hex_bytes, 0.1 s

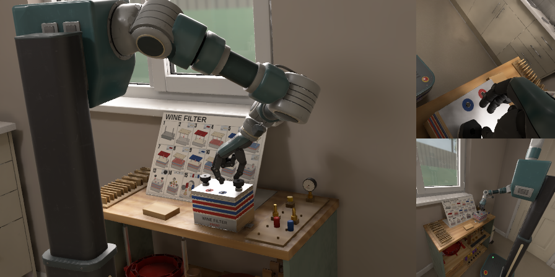R 28 556 1502, -1 100 1, -99 -1 11, 25, tips 4 35 120, 24 75 125, 6 74 125, -10 40 66, -21 39 60. Base. Camera 701, -2 27 96, 100 7 0

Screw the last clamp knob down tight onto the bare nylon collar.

8047DC8058008008007BE8067DE802800800800800800800800800800800800800800800800
